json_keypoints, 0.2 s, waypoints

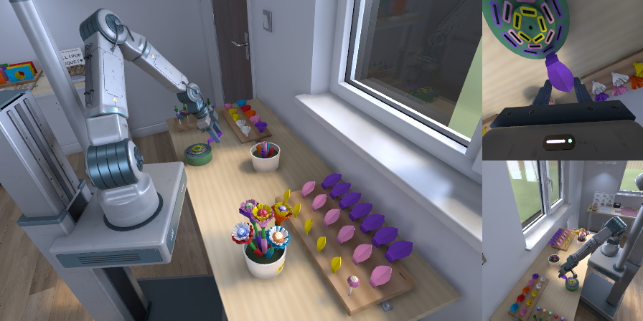R 269 462 65, 37 9 -92, 8 99 13, 44. Base. Camera 410 -601 704, -4 81 -59, 100 -1 -9
{"arm": {"points": [224.3, 450.9, 175.8, 266.0, 430.4, 60.7, 271.3, 493.4, 69.0]}, "base": [0.0, 0.0, 0.000]}

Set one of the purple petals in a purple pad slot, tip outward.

{"arm": {"points": [223.5, 450.5, 174.8, 264.8, 430.2, 59.5, 270.0, 493.0, 67.9]}, "base": [0.1, 0.0, 0.000]}
